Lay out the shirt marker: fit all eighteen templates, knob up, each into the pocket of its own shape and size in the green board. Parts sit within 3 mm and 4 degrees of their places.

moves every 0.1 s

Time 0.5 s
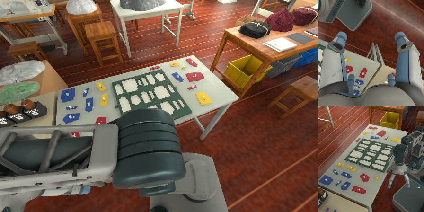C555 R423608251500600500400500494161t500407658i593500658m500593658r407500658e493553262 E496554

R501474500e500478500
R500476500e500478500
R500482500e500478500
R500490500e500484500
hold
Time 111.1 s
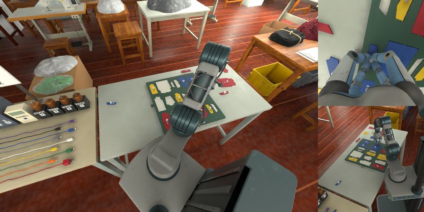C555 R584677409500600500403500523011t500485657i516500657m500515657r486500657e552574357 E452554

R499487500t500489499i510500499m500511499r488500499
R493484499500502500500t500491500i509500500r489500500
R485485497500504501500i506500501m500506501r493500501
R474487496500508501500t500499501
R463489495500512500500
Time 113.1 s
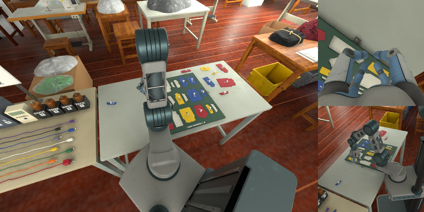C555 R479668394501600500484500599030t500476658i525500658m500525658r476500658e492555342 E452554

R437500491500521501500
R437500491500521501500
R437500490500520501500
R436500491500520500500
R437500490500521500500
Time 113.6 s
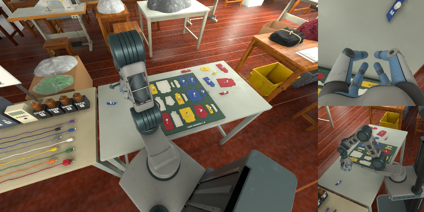C555 R445668390501600500521500598030t500476658i525500658m500525658r476500658e473557340 E452554

R437500490500521501500
R438500491500520501500
R445501492500518501500
R453502493501515500500
R465503495501511501500
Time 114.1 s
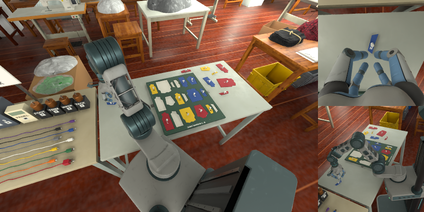C555 R417669386501600500551500586030t500476658i525500658m500525658r476500658e455562340 E452554

R474504496500508501500
R485504498500505501500
R491504499500503500500
hold
hold
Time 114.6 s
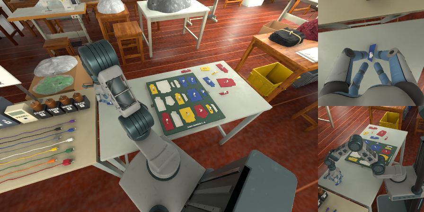C555 R411671385501600500557500582030t500476658i525500658m500525658r476500658e449565340 E452554

hold
hold
hold
R500508500
R500515500t500506500i494500500m500494500r506500500
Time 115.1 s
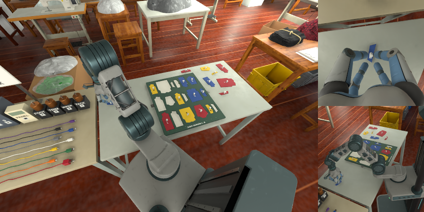C555 R411673385500600500557500582030t500476658i525500658m500525658r476500658e449565340 E452554

R500518501
R501516500t500506500i494500500m500494500r506500500
R501512500t500506500i494500500m500494500r506500500
R500508500t500506500i494500500m500494500r506500500
R500504500t500506500i494500500m500494500r506500500
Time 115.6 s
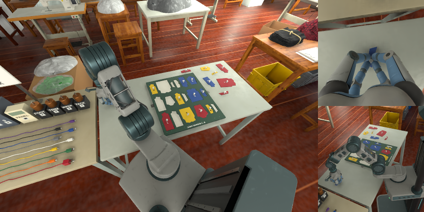C555 R411679385500600500557500582011t500486658i515500658m500515658r485500658e447568343 E452554

R500502500t500506500i494500500m500494500r506500500
Rt500502499i498500499m500498499r502500499
Rt500509494i487500492m500486492r513500492
Rt500517489i475500484m500474483r525500484
Rt500522486i468500478m500467477r532500477
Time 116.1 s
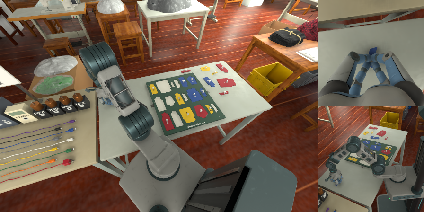C555 R411680385500600500557500582006t500488657i513500657m500513658r488500657e446568343 E452554

Ri469500478
hold
Rt500520487m500468477
R500496500
R500490500
R504485500501499500500
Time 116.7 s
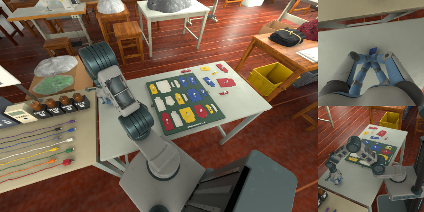C555 R411678385500600500557500582005t500489657i512500657m500513658r488500657e447567343 E452554

R510481499501497501500
R520481498500494500500
R531483499499491500500
R543488498499488500500
R555492498500485500500
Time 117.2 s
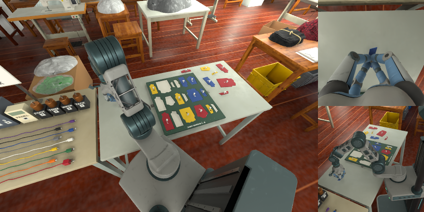C555 R424669384499600500546500589005t500489657i512500657m500513658r488500657e458560338 E452554

R561496497500482499500
R563498496500482499500
R563500496499482499500
R563500496499482499500
R563500497499481499500e540495494
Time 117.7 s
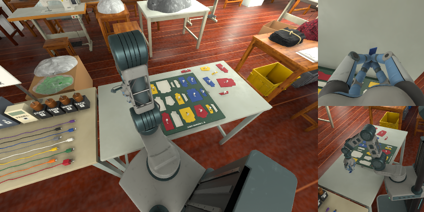C555 R456668382500600500515500599005t500489657i512500657m500513658r488500657e478554333 E452554

R563500497500481500500e540496493
R563500497500482500500e537496492
R562500496500482499500
R562500496499482499500
R563500496499482499500
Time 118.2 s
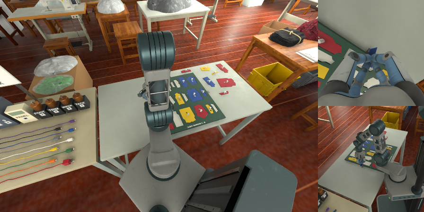C555 R489668380499600500482500598005t500489657i512500657m500513658r488500657e497552329 E452554

R564500496500482499500
R563500497500481499500
R563500497500481499500
R563500496500482500500
R563500496500482500500
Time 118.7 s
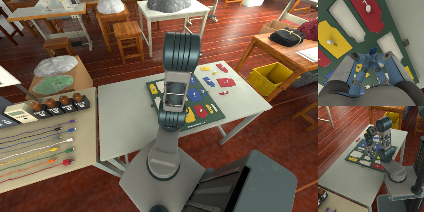C555 R522668378499600500450499587005t500489657i512500657m500513658r488500657e514552327 E452554

R562499496500482499500t500519488i470501478m500467476r530501478
R562500497500482499500
R563500497500482499500
R563500496500481499500
R563500496500481499500
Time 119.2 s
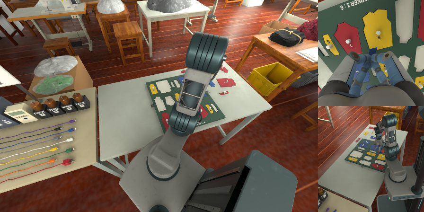C555 R555668376499600500425500566005t500489657i512500657m500513658r488500657e532554329 E452554

R562500496500482499500
R563500497500482499500
R559500497500483500500
R551501497501485500500
R540503497501488499500
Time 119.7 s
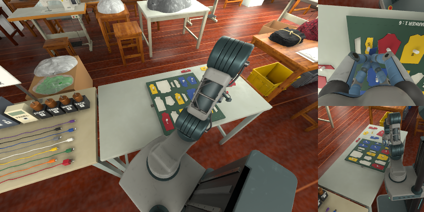C555 R586669374499600500408499539005t500489657i512500657m500513658r488500657e551558330 E452554

R530504498500491499500
R520504499500494499500
R512504500500497499500
R506503500
R502502500501499499500
